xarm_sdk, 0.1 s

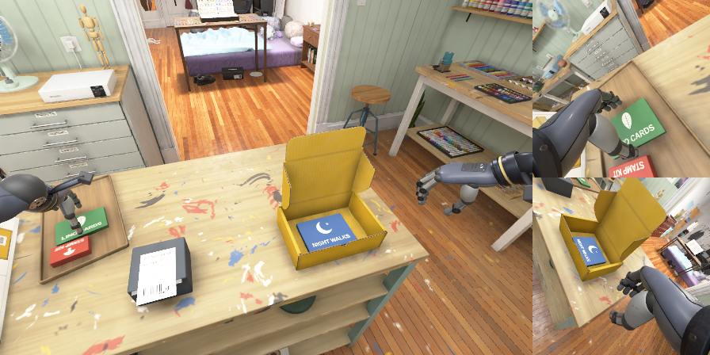R 526 -413 147, 3 4 -100, 64 76 6, 40, tips 15 19 124, 21 74 125, 4 75 125, -13 75 122, -28 77 109. L 588 515 47, 0 0 -100, -85 -53 0, 88, tips 15 5 124, 21 -98 125, 4 -98 125, -12 -99 121, -28 -97 106. Base. Head -1 42. Camera 134 -2 594, 74 -1 -67, -2 -100 0
right.set_servo_cartesian([526.5, -412.5, 147.3, 176.8, -0.1, 140.0])
right.set_gripper_position(357)
right.move_thumb(14.9, 19.0, 124.0)
right.move_index(21.4, 74.0, 125.3)
right.move_middle(4.2, 74.6, 125.2)
right.move_ring(-12.7, 75.2, 121.9)
right.move_little(-27.7, 76.5, 109.1)
left.set_servo_cartesian([588.4, 515.2, 47.0, -179.8, 0.1, -57.8])
left.set_gripper_position(777)
left.move_thumb(15.2, 4.7, 123.9)
left.move_index(21.1, -98.2, 125.0)
left.move_middle(4.0, -98.0, 125.2)
left.move_ring(-12.5, -98.9, 121.4)
left.move_little(-27.6, -97.3, 105.9)
base.move(0.0, 0.0, 0.0)
head.move(-1.1, 41.9)

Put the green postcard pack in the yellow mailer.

right.set_servo_cartesian([526.7, -412.5, 147.3, 176.8, -0.1, 140.0])
right.set_gripper_position(358)
right.move_thumb(15.0, 18.8, 124.0)
right.move_little(-27.6, 76.4, 109.0)
left.set_servo_cartesian([588.8, 515.2, 30.0, -179.8, -0.1, -57.9])
left.set_gripper_position(782)
left.move_thumb(15.2, 5.7, 123.9)
left.move_index(21.1, -99.2, 125.0)
left.move_middle(4.0, -98.5, 125.2)
left.move_ring(-12.5, -100.0, 121.4)
left.move_little(-27.6, -99.2, 105.0)
